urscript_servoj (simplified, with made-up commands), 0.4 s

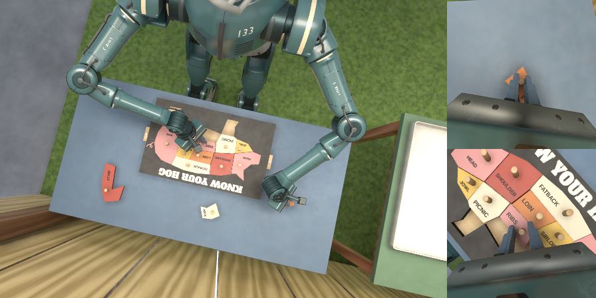R joints 79 31 -108 110 -119 49 27, 410 -19 38, 19 36 -91, 88 -48 -1, 26. L joints 68 43 -90 81 -133 85 114, 545 357 29, 19 48 -86, 93 -37 0, 12. Torso joints 462. Base. Camera 500 84 1245, -8 -1 -100, -23 97 1
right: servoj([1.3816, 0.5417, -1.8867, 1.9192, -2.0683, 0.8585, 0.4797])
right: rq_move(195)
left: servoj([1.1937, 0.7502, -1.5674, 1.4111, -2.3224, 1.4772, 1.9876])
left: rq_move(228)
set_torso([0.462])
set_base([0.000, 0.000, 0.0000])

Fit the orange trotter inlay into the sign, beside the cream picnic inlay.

right: servoj([1.4262, 0.5650, -1.8616, 1.9566, -2.0284, 0.8976, 0.4764])
right: rq_move(181)
left: servoj([1.2446, 0.7900, -1.5506, 1.5165, -2.3050, 1.5345, 1.9469])
left: rq_move(240)
